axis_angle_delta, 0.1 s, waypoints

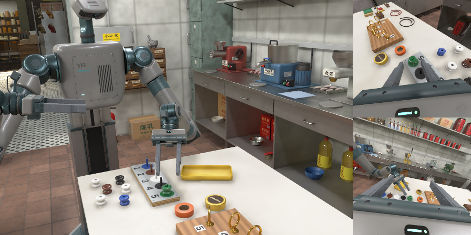R 582 -154 1201, 18 97 -15, 98 -16 11, 128. L 641 105 931, 67 -39 -64, -50 -86 0, 60. Camera 1638 -332 1456, -86 42 -29, 45 89 -4

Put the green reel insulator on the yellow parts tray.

right position: 0.0 0.0 0.0; rotation: -0.43 -0.90 -0.07 0.1
left position: 0.2 -0.1 -0.2
